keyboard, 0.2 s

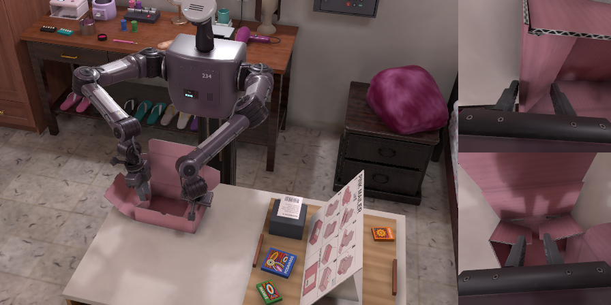R -301 1377 1446, 17 98 -6, 28 1 96, 29. L -103 1400 1427, 0 85 52, -97 -13 21, 53. Base. Camera 1450, 1 63 78, 100 -1 0

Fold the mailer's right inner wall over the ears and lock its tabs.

R> a1 x1 L> d2 f12 w2 e3 l6 x21
